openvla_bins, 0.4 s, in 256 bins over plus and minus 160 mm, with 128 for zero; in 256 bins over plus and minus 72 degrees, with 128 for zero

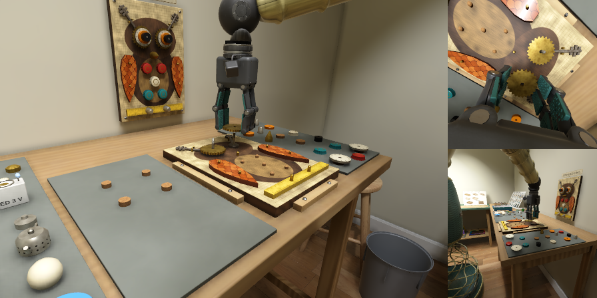R 26 -63 609, -3 94 34, -88 -18 43, 53. Camera 1008, 3 -94 -34

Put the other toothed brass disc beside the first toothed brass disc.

128 129 129 128 127 128 99
